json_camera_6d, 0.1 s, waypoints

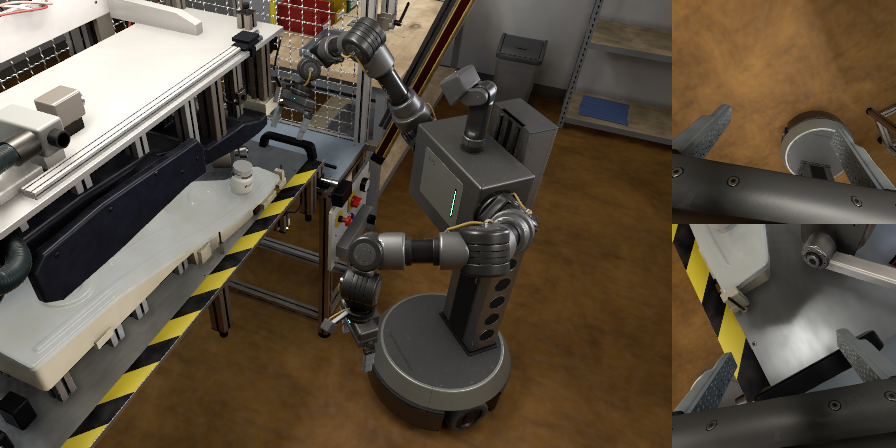R -162 -311 1864, -36 90 23, -75 -43 50, 110. L 49 290 1330, -3 76 65, -37 -61 70, 110. Camera 2010, 3 -76 -65
{"right": {"position": [-0.162, -0.311, 1.864], "rotation": [-0.555, -0.008, -0.832, -0.750, -0.429, 0.504], "gripper": 0.110}, "left": {"position": [0.049, 0.290, 1.330], "rotation": [-0.930, 0.220, -0.295, -0.367, -0.610, 0.702], "gripper": 0.110}}

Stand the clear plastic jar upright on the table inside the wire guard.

{"right": {"position": [-0.186, -0.283, 1.822], "rotation": [-0.419, -0.081, -0.904, -0.814, -0.409, 0.413], "gripper": 0.110}, "left": {"position": [0.049, 0.290, 1.329], "rotation": [-0.930, 0.219, -0.296, -0.367, -0.610, 0.702], "gripper": 0.110}}
